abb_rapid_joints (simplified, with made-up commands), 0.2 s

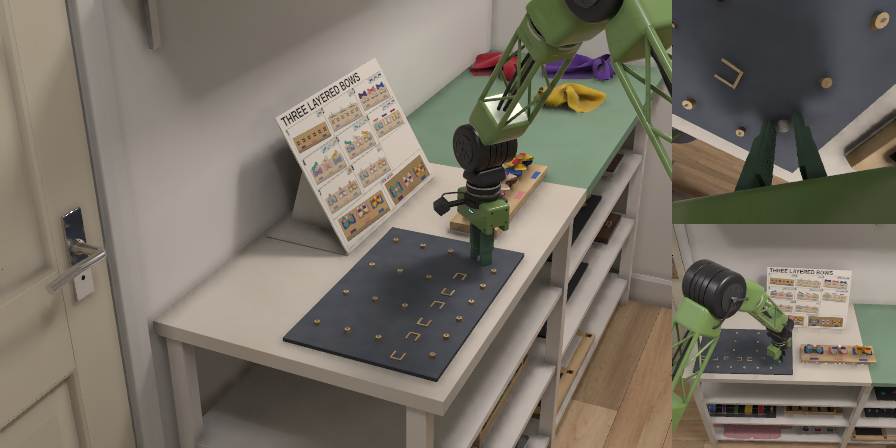R joints 8 41 105 0 34 -86, 834 -105 6, -1 0 -100, 98 -20 0, 23. Torso joints 533. Base. Camera -347 1029 910, 74 -50 -45, -58 -82 -3
MoveAbsJ [7.6,40.9,105.2,-0.4,34.1,-85.7], v10, fine, tool0;
g_MoveTo 22.6;
Set_torso [532.6];
Set_base [0.0,0.0,0.0];

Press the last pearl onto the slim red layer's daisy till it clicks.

g_MoveTo 22.8;
Set_base [-0.1,0.0,0.0];
